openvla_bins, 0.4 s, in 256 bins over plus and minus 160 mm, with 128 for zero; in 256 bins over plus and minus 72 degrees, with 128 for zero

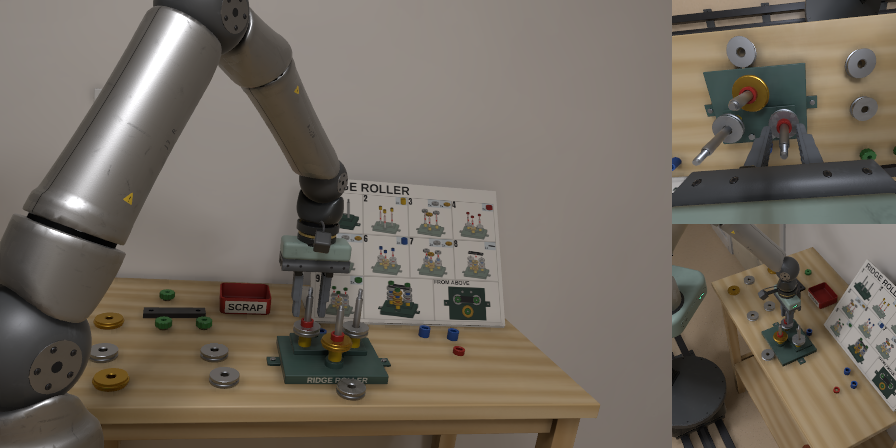R -46 142 979, -11 96 25, -97 -6 -22, 32. Base. Camera 1319, 12 -96 -25

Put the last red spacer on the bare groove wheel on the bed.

156 75 121 129 130 129 93 128 128 128
